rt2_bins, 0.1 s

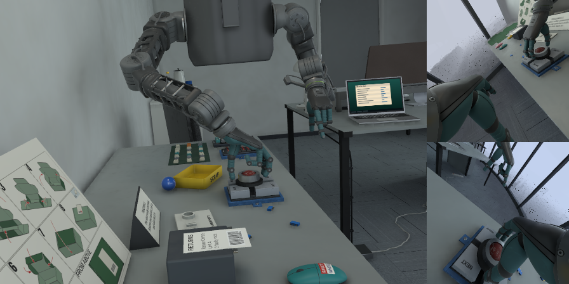R 571 -27 66, 0 -1 -100, -9 100 -1, 75, tips 15 2 124, 24 92 125, 6 92 126, -10 40 66. L 403 219 132, 0 0 -100, -100 0 0, 71, tips 15 12 123, 15 -104 124, 6 -43 74, -10 -40 66. Base. Camera 1639 -156 391, -98 4 -21, 5 100 -8

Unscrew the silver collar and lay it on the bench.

0 128 128 128 127 128 99 55 128 128 128 128 128 128 128 128 128 128 128 128 128 128 128 128 128 128 66 128 128 128 128 128 128 128 128 128 128 128 128 128 128 128
